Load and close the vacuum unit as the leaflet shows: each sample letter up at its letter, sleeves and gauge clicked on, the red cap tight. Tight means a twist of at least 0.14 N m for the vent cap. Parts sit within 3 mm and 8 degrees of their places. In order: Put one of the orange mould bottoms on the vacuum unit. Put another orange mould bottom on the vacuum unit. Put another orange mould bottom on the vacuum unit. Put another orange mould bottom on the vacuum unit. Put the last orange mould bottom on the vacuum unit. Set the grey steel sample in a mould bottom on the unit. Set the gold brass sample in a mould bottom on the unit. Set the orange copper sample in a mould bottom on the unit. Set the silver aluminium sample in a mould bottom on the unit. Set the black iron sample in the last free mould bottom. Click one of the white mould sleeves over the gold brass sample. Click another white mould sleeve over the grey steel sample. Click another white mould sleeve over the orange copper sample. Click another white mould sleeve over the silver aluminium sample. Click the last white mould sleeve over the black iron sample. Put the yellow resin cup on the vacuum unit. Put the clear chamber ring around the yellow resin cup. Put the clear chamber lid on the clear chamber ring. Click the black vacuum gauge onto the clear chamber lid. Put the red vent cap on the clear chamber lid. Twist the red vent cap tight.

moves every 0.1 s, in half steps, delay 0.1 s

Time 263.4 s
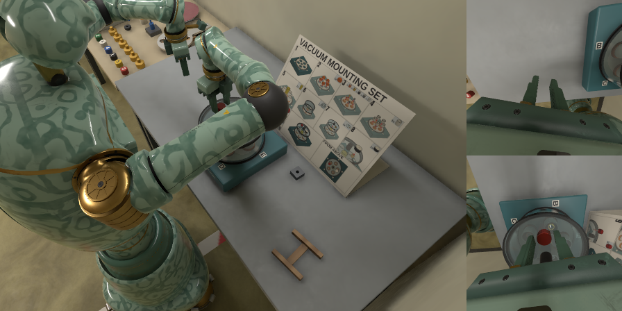C555 R482675420500600501565500576038e510609353 L451676462500600500525500403023e387633494

R500498500500434500500
hold
hold
R498500499500500500478
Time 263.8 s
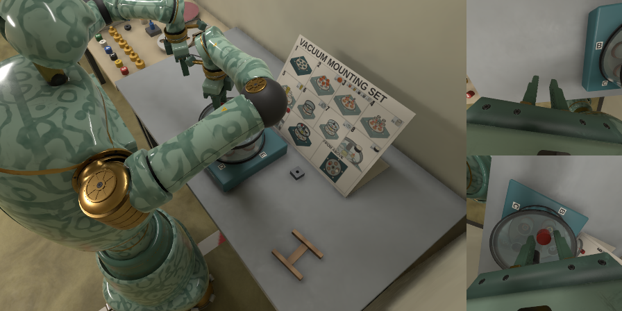C555 R482675420500600501531499595038e509607354 L451676462500600500525500403023e387633494

hold
hold
hold
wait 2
R501508498e503512499
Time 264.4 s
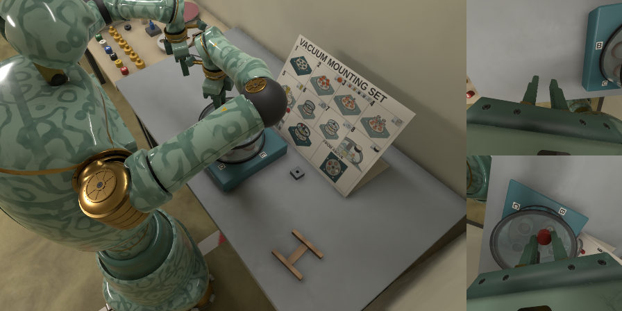C555 R482675420500600501531500595027e509607354 L451676462500600500525500403023e387633494

R501516498500508500500
R501518498500546500500
R500518500499586502500
R500518500499606502500
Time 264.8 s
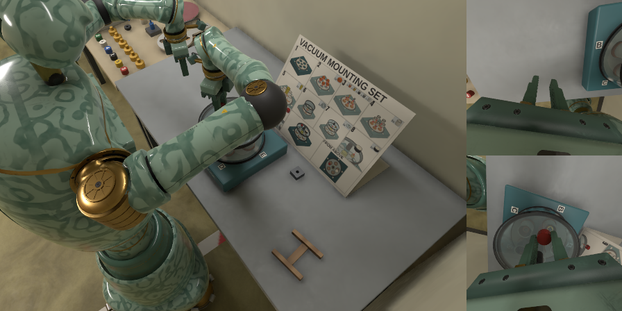C555 R482675420500600501551499586027e509609354 L451676462500600500525500403023e387633494

R499518497500612500500
R499518497502612501500
R499518497501612503500
R499518497499612502500
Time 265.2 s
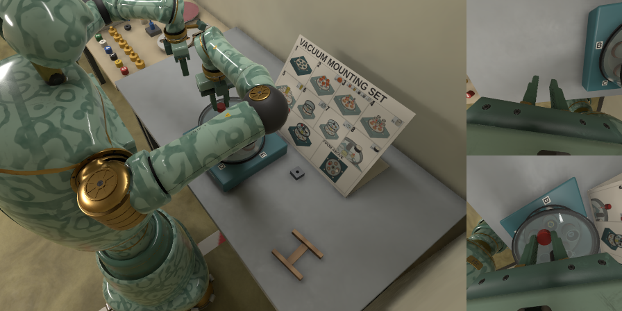C555 R482676420500600501597499523027e510612353 L451676462500600500525500403023e387633494

R499518497499612502500
R498518499499612502500
R498518499499612502500e504538501
R498518499499610502500e504540501
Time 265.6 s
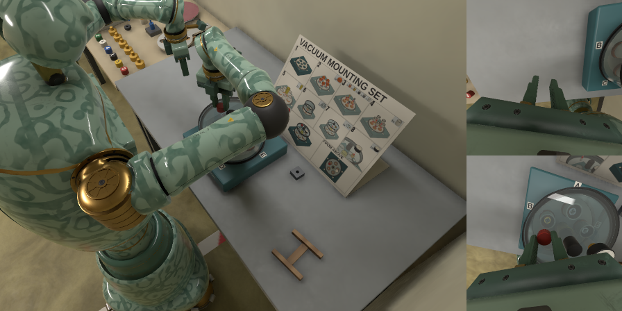C555 R482676420501600500584500446027e510616353 L451676462500600500525500403023e387633494

R498518499501612503500e504538498
R497516498500612500500e501536503
R497516498500612500500
R497516498501610503500
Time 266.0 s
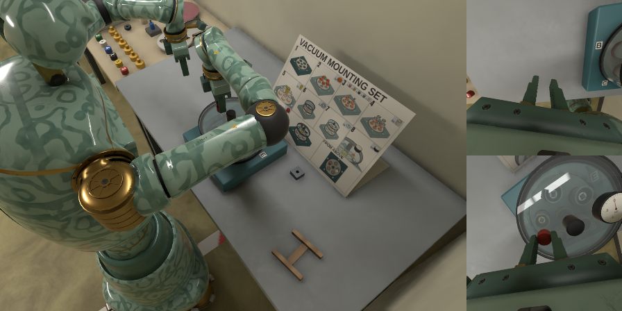C555 R482676420501600500518500402027e511621354 L451676462500600500525500403023e387633494

R497516498501604503500
R498516499499568502500
R497516501499526502500
hold
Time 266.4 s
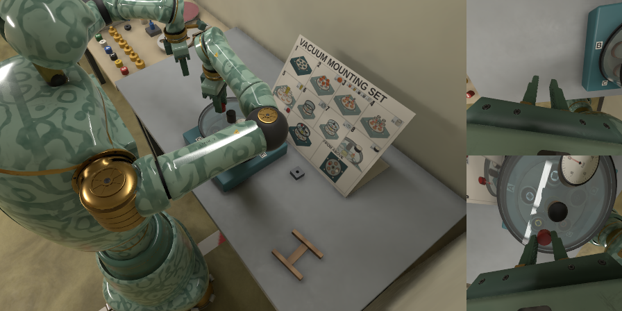C555 R482676420501600500460500408027e511626354 L451675462500600500525500403023e387633494

hold
R498516499499528502500
R498516499499558502500
R498516499499572502500
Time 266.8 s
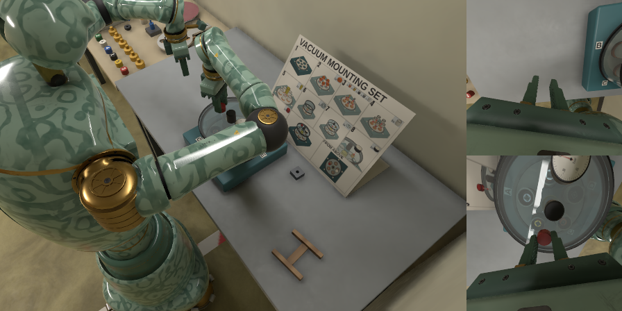C555 R482676420501600500448500415027e511626354 L451676462500600500525500403023e387633494

R497516501500572500500
R497516501502572501500
R497516501501574503500
R498516499501574503500
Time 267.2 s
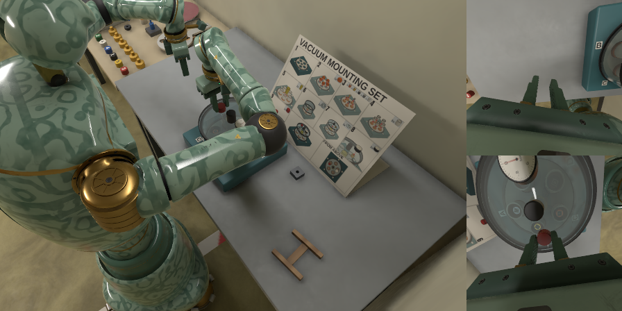C555 R482676420501600500413501451027e511630354 L451675462500600500525500403023e387633494

R498516499499570502500
R498512499499546502500
hold
R498510499
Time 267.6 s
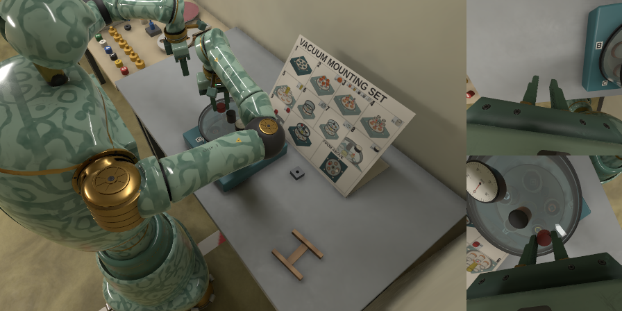C555 R482677420500600500401500488027e510634354 L451676462500600500525500403023e387633494

hold
hold
R498506499500500500500
R498504499500498500511
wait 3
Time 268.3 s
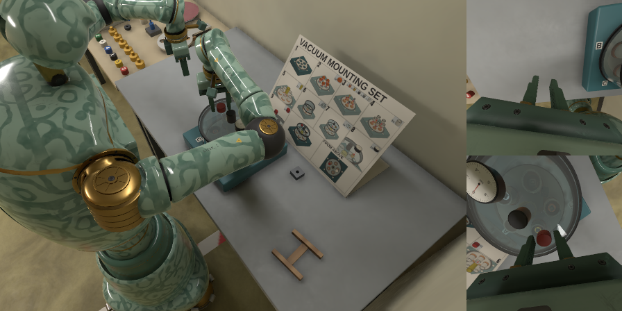C555 R482677420500600500401500487038e510634354 L451676462500600500525500403023e387633494

hold
hold
R498482499
R501462496
R511444479
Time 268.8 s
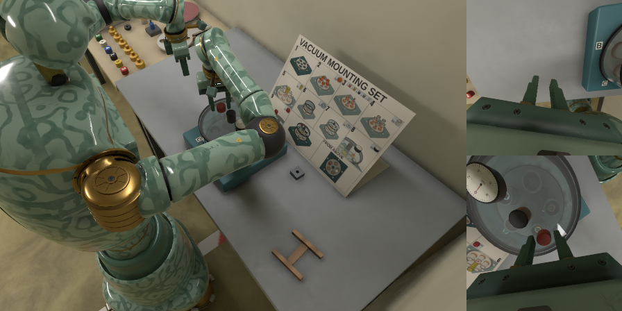C555 R482675420500600500401500487038e510634354 L451676462500600500525500403023e387633494

R526436457
R543450435
R555470416
R558486407
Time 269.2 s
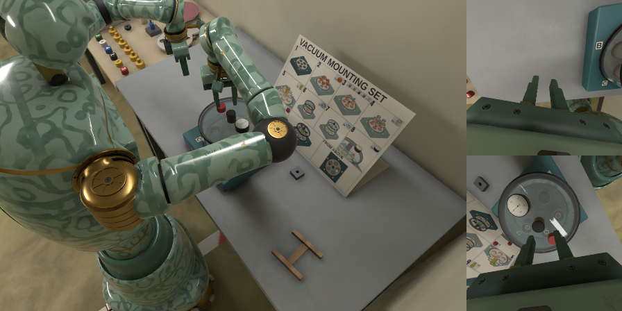C555 R488664409500600500401500487038e514626346 L451676462500600500525500403023e387633494

R559494405
R559500405
R559504405
R559506405
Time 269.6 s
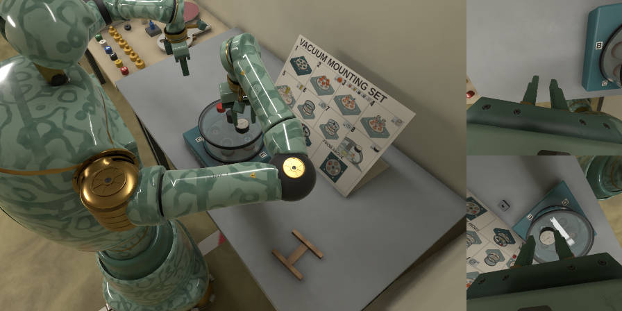C555 R501663390500600501401500487038e520625325 L451676462500600500525500403023e387633494

R558506404
R558504407
R555500412
R545498427
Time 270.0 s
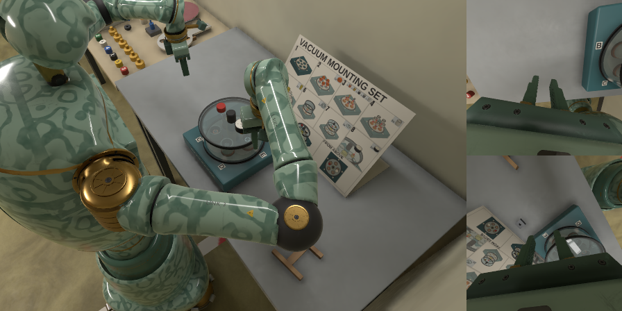C555 R513664370500600501401500487038e519625302 L451676462500600500525500403023e387633494

R533496445
R517498470
hold
hold
